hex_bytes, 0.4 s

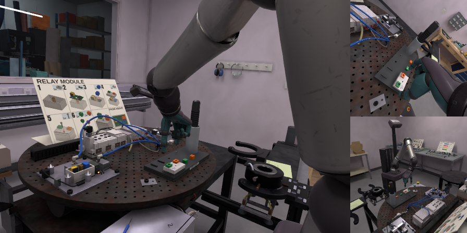R 7 230 641, 0 100 2, 45 -2 89, 50, tips 15 2 124, 15 91 125, 6 43 74, -10 40 66, -22 39 59. Base. Camera 1237, 2 21 98, 100 -9 0

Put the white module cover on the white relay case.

79A8559927FF7EC8C47A0800800800800800800800800800800800800800800800800800800
